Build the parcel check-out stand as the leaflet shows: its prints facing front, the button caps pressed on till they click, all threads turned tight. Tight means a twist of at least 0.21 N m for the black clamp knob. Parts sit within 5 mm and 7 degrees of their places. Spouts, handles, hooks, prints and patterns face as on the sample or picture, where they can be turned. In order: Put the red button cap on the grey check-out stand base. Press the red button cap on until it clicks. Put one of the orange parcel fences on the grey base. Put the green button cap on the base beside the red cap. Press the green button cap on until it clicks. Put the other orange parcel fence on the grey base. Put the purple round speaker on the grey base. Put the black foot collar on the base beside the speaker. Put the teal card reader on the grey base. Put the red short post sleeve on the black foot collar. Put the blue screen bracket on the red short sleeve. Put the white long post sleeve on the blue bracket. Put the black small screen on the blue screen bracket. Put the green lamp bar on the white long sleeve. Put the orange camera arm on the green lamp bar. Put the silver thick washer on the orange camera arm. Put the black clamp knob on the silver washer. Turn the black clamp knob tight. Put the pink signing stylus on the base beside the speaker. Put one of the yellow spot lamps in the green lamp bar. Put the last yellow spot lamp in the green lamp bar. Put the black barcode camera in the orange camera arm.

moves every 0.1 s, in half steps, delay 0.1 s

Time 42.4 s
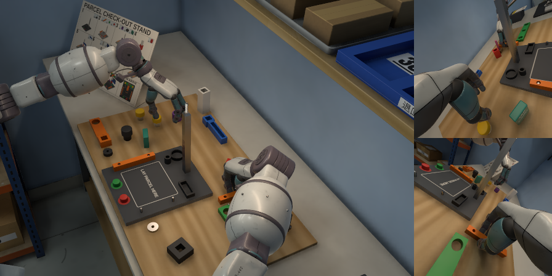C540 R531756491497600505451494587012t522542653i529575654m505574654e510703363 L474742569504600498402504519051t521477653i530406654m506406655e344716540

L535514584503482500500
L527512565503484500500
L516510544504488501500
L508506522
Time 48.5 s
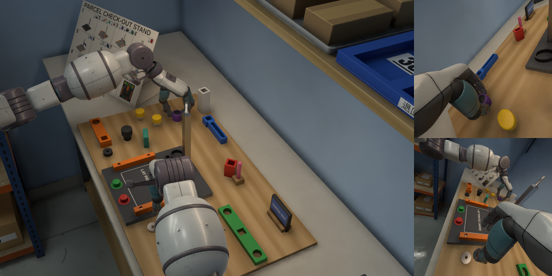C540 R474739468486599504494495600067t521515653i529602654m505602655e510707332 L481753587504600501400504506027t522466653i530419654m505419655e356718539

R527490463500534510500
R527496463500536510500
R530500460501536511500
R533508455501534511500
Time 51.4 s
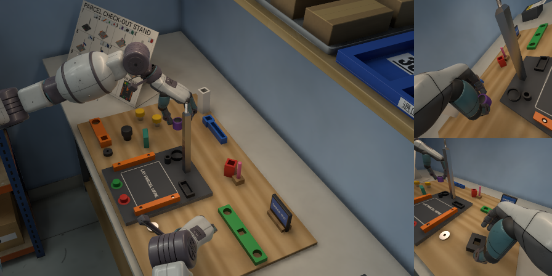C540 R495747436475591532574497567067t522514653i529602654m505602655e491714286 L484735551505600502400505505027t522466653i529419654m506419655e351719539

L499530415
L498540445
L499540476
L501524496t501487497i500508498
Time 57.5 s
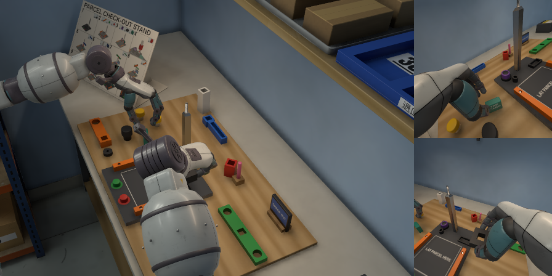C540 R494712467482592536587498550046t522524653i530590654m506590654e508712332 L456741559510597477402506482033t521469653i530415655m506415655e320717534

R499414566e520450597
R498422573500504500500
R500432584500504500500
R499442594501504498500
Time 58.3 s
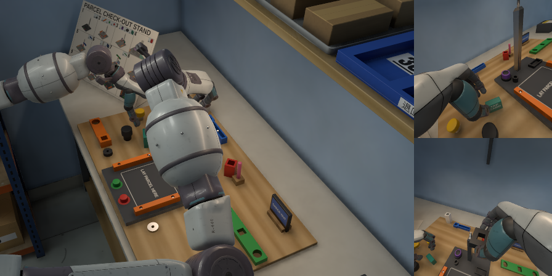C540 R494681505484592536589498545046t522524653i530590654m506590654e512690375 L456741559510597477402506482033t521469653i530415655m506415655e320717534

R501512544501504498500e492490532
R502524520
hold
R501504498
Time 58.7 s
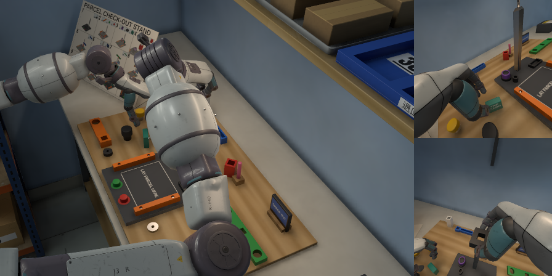C540 R495683514485592537590497543046t522524653i530590654m506590654e511684383 L456741559510597477402506482033t521469653i530415655m506415655e320717534

hold
hold
hold
R500516500
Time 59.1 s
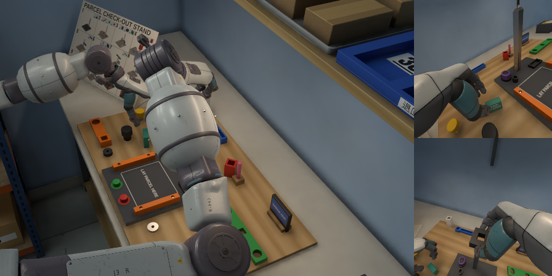C540 R495683514485592537590497543046t522524653i530590654m506590654e511685383 L456741559510597477402506482033t521469653i530415655m506415655e320717534

R500534500502498501500
R500544500
R501544498
R500546500e497522488
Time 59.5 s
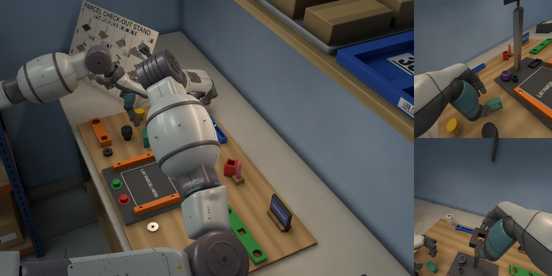C540 R495690514485591537590497544046t522524653i530590654m506590654e510689381 L456741559510597477402506482033t521469653i530415655m506415655e320717534

R500550500e497522488
R498564499e494532485
R500580500e489544481
R500588500e487546482
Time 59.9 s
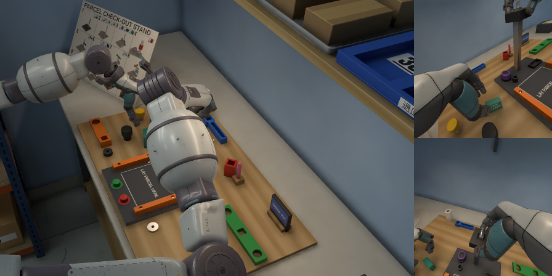C540 R494703514485591537590497544046t522524653i530590654m506590654e509695378 L456741559510597477402506482033t521469653i530415655m506415655e320717534

R500590500e487546482
R500594500e485548480
R500592500e484548482
R500590500e482544484
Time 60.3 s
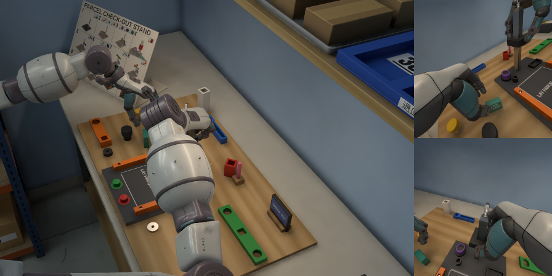C540 R494722514485592537590497544046t522524653i530590654m506590654e506705374 L456741559510597477402506482033t521469653i530415655m506415655e320717534

R500592500e482544484
R500590500e481542485
R500586500e480540487
R498570499e483530489
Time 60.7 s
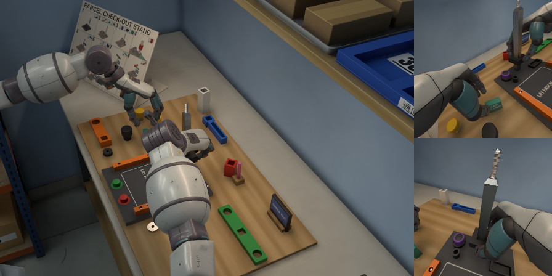C540 R494742514484592537590497544046t522524653i530590654m506590654e503714370 L456741559510597477402506482033t521469653i530415655m506415655e320717534

R498550499
R500530500
R500522500
R500510500
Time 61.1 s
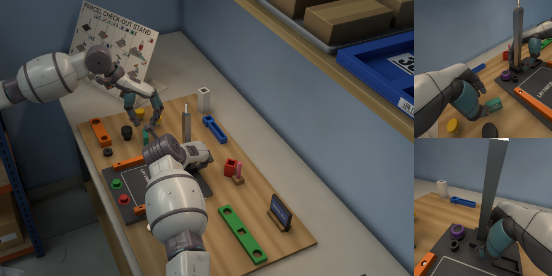C540 R494751513484591537590497544046t522524653i530590654m506590654e500720368 L456741559510597477402506482033t521469653i530415655m506415655e320717534

hold
R500502500
hold
Rt502521496i499488498m500493498 L500502500
Rt501507499i500496499m500498499 L501514493
Rt500499500i500501500m500501500 L502528484
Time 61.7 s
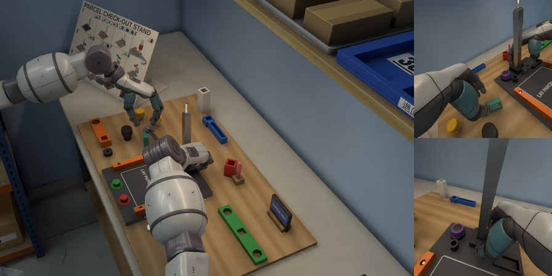C540 R494752513484591538590497544046t523524653i530590654m506590654e499720368 L456741559510597477402506482033t521469653i530415655m506415655e320717534

L505536478
Rt500499500m500501500 L505538478t500499500i500502500m500502500
Ri500501500 L503534480t500496500i500505500m500506500
Rt500497500i500503500m500503500 L502528484i500505500
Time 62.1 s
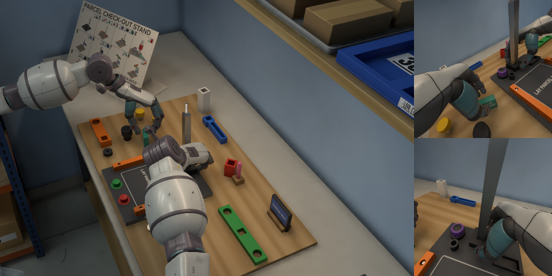C540 R494752513485591538590497544050t523521653i530592654m506592654e499720368 L457748555510597477402506482033t521469653i530415655m506416655e320720532

Rt499494500i500507500m500508500 L502516491t500496500i500505500m500506500
Rt499493500i500507500m500510500 Lt500497501i500505500m500506500
Rt499497500m500510500 Lt500497501i500505500m500506500
R501498498m500503500 Lt500496500i500505500m500506500
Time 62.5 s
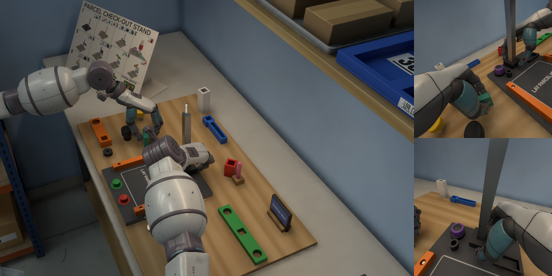C540 R494752513485591538590497544061t522516653i530598654m506598654e499720368 L457752552510597477402506482021t521464653i530422655m506423655e319722530

R508482483m500499500 Lt500494500i500506500m500506500
R519466464t500504500i500498500m500498500 Lt500498500i500506500m500501500
R528452448498500499500t500506500i500495500m500496500e528472456 Lt500494499i500503499m500502499
R530442440496500499500m500495500e532462454 Lt501484495i500508496m501505497
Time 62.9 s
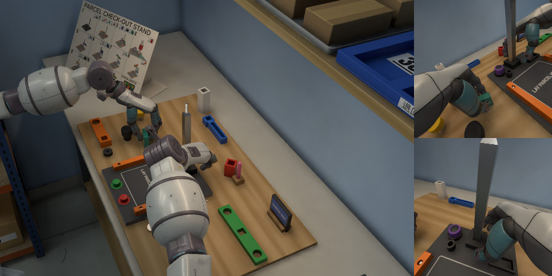C540 R496749510485591538590497544063t522516653i530599654m506601654e501719365 L457752553510597477402506482015t522462654i530427655m505428656e319722530

R530430440488500496500t500504500i500495500m500495500e536448467 Lt502474491i500513494m501509496
R529424441478500493500t500503500m500495500e538434484 Lt503473490i500516493m501510495
R529420444470500489500t500501500i500499500m500499500e539420503 Li499517494m500511495
R528418448466500488500t500510499i500494500m500497500e536414513 Lt502474491
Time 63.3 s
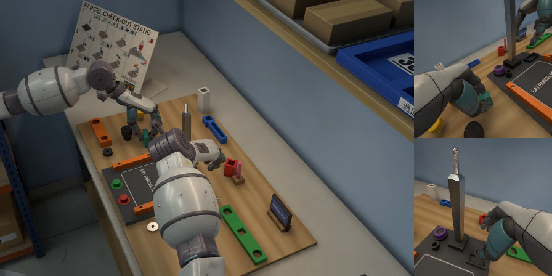C540 R502737498487594532590497544053t522522653i530594654m506596654e508709357 L458752552510597477402506482012t522460653i530427654m506428655e319722530

R527422453466500488500t499500500i500500501m500500501e529416521
R527430460467500489500t500508499i500495500m500496500e524422521
R522448469473500492500t500496500i500502500m500499500
R515464481481500492500t500497500
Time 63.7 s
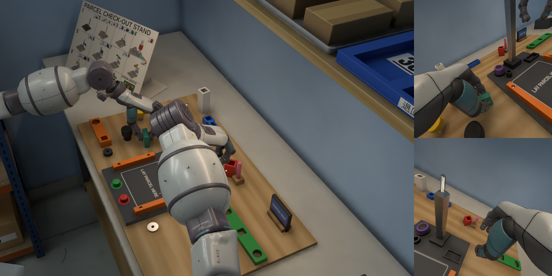C540 R509719485497600508590499544046t522526653i530591655m506593655e515692360 L457752552510597477402506482012t522460653i529427654m505428655e319722530

R507482491i500503500
hold
hold
hold
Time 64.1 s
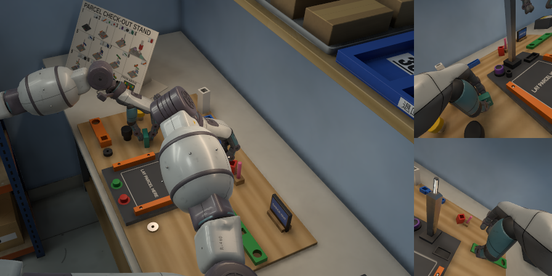C540 R511714482500600500590500544048t521524653i530592655m506593654e516687362 L457752552510597477402506482012t522460653i529427654m505429655e319722530

L501480496501498498500
L504460485501496498500
L512450459504494495500e498500499
L521450432505492494500e501512493
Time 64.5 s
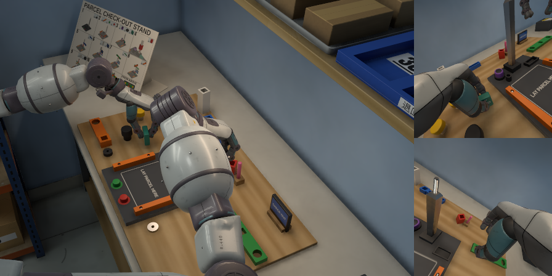C540 R511714482500600500590500544049t521524653i530592655m506593654e516687362 L458746550512597478402507480012t522460653i529427654m505428655e319721531

L526456416505490494500e507516491
L528458410507490495500e516520492
L531460410507490495500
L532464408505492494500
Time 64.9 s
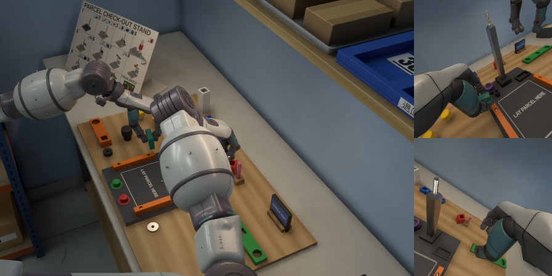C540 R511714482500600500590500544049t521524653i530592655m506593654e516687362 L464737532518597484404513474012t522460653i529427654m505429655e320724529

L537466409504492495500
L538474407504494495500
L542484408504494495500
L548496411504492495500e579554468
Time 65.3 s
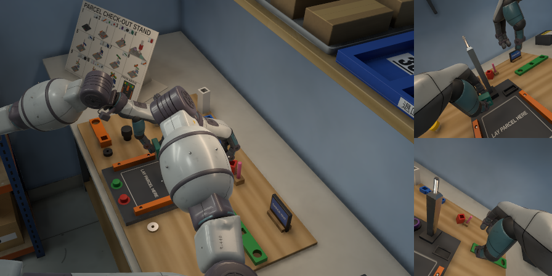C540 R511714482500600499590500544049t521524653i530592655m506593654e516687362 L472730513522597488407518469012t522460653i529427654m505429655e331730528

L561508420504492495500
L571518434505494497500
L576532453505494497500
L569542468505492494500
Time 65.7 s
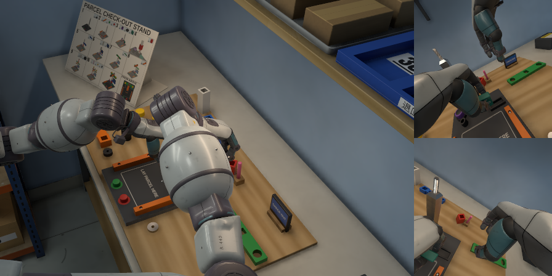C540 R511714482500600499590500544049t521524653i530592655m506593654e516687362 L486733497525596493409521464012t522460653i529427654m505429655e349742520

L542546482504494495500
L515540494505496497500
L502524501
hold
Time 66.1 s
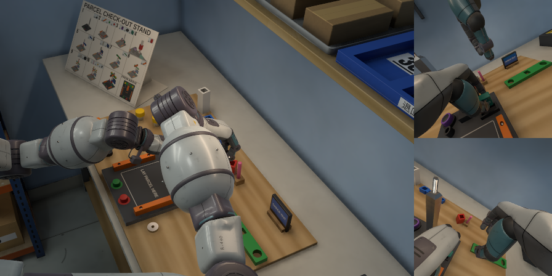C540 R511714482500600500590500544049t521524653i530592655m506593654e516687362 L494742494528596497411525461012t522460653i529427654m505429655e356748513

hold
hold
hold
hold
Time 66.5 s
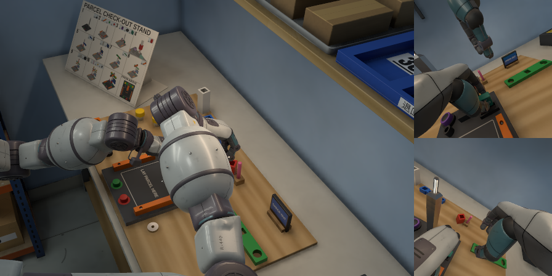C540 R511714482500600500590500544049t521524653i530592655m506593654e516687362 L494742494528596497411525461012t522460653i529427654m505429655e355749513

L497502500
L500506500497500500500t501474491
L500510500494500501500
L500510500
L500508497
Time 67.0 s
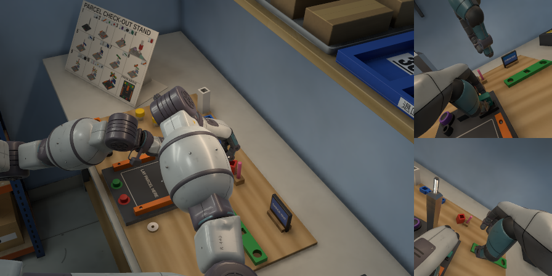C540 R511714482500600500590500544049t521524653i530592655m506593654e516687362 L494743494528596496411524461012t521460653i529427654m505428655e355749512

L498504493
L496502489
hold
hold
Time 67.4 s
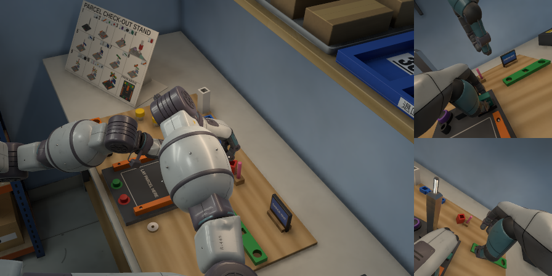C540 R511714482500600500590500544049t521524653i530592655m506593654e516687362 L493744493528596495411524461012t521460653i529427654m505428655e354750511

L502504501493500505500
L506508505487500510500
L507510508483502512500
L507510508483502512500
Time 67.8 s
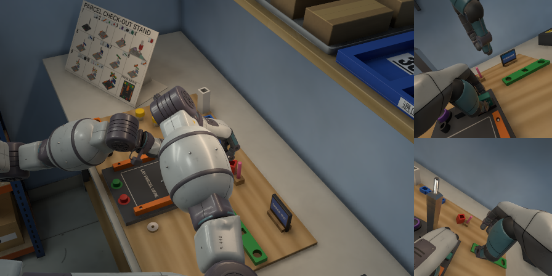C540 R511714482500600500590500544049t521524653i530592655m506593654e516687362 L494745493525596491411520460012t521460653i529427654m505428655e356749512

L507510508483500512500
L507508508486500512500
L503508505492500507500
L503510502
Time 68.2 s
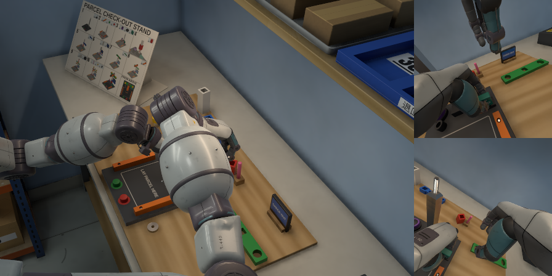C540 R511714482500600500590500544049t521524653i530592655m506593654e516687362 L494747495517596480409507459012t521460653i529427654m505428655e360748513

hold
hold
L500504500
hold
